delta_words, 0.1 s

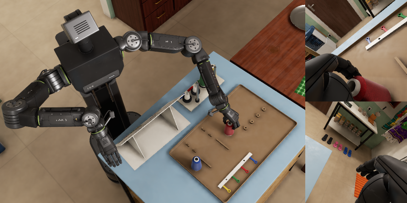R -298 1293 573, 0 100 0, 49 0 -87, 81, tips 13 -10 103, 18 89 104, 3 90 105, -11 90 102, -24 88 86. L 241 1674 875, 0 100 0, -81 0 58, 39, tips 13 -11 104, 20 -63 105, 6 -63 105, -8 -34 55, -18 -33 50. Base. Camera 1763, -9 84 53, 99 11 0

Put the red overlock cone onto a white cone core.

R right 0 L up 1 close 17t501481497i499508499m499507498r500500498l501500498 B500500500
